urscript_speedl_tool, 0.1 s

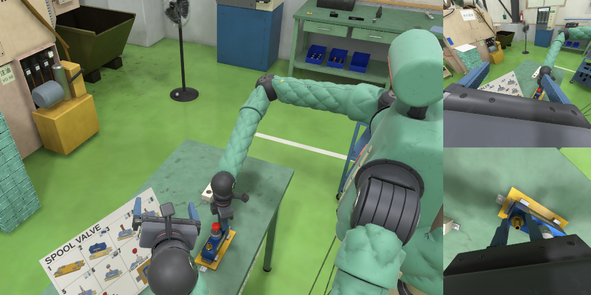R 10 1090 945, 0 100 -1, 32 -1 -95, 35. L -125 602 573, -20 19 96, 95 27 14, 110. Base. Camera 1169, 0 60 80, 100 -1 0

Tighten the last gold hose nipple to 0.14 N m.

speedl(in_tool([0.000, 0.000, 0.000, 0.00, 0.00, 0.00]), a=5) # right
rq_move(210) # right
speedl(in_tool([0.000, 0.000, 0.000, 0.00, 0.00, 0.00]), a=5) # left
rq_move(0) # left
set_base([0.000, 0.000, 0.00])
